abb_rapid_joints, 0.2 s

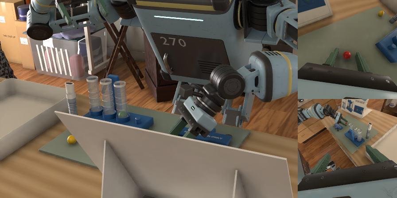R joints 80 65 -1 140 -70 82 13, 363 -213 258, 40 69 -60, 85 -52 -2, 110. L joints 108 54 -82 105 -101 44 3, 607 181 27, 48 -52 -71, -74 -68 0, 52. Torso joints 348. Camera 1549 676 657, -78 -46 -42, -48 88 -6
T_ROB_R: MoveAbsJ [80.4,64.7,-0.9,140.0,-69.8,82.3,13.1], vmax, fine, tool0;
T_ROB_R: g_MoveTo 110.0;
T_ROB_L: MoveAbsJ [108.2,54.3,-82.3,104.7,-100.6,44.4,3.5], vmax, fine, tool0;
T_ROB_L: g_MoveTo 52.1;
Set_torso [347.5];

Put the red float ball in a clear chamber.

T_ROB_L: g_MoveTo 14.7;
